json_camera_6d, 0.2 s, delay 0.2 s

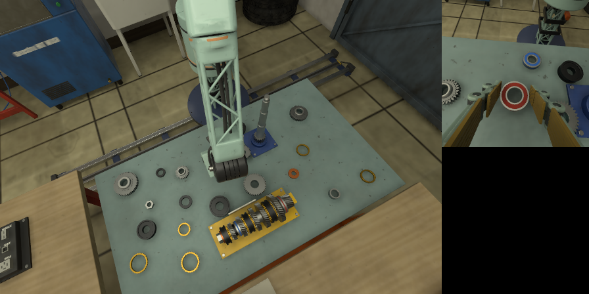R -24 24 909, -13 -7 99, 92 -37 10, 64. Camera 1618, -7 -43 -90
{"arm": {"position": [-0.024, 0.024, 0.909], "rotation": [-0.357, -0.928, -0.110, 0.925, -0.367, 0.099], "gripper": 0.064}}

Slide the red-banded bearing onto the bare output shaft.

{"arm": {"position": [-0.010, -0.028, 0.827], "rotation": [-0.354, -0.928, -0.114, 0.925, -0.366, 0.104], "gripper": 0.054}}
